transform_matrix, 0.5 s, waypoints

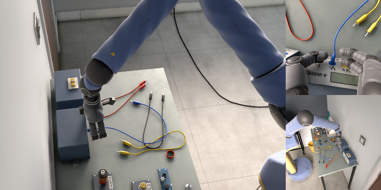R 643 -596 41, -1 1 -100, 10 100 0, 28, tips 0 -26 158, 15 25 160, -15 24 160. Base. Camera 882 181 1248, -31 -55 -77, -90 42 6
matrix: -0.995 0.095 -0.012 0.643 0.095 0.995 0.006 -0.596 0.012 0.005 -1.000 0.041; gripper: 0.028; thumb: 0.000 -0.026 0.158; index: 0.015 0.025 0.160; middle: -0.015 0.024 0.160
base: 0.000 0.000 0.000

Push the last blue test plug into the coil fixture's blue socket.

matrix: -0.977 0.212 0.016 0.583 0.211 0.977 -0.014 -0.600 -0.019 -0.010 -1.000 0.097; index: 0.015 0.024 0.160; middle: -0.015 0.025 0.160
base: 0.000 0.000 0.001
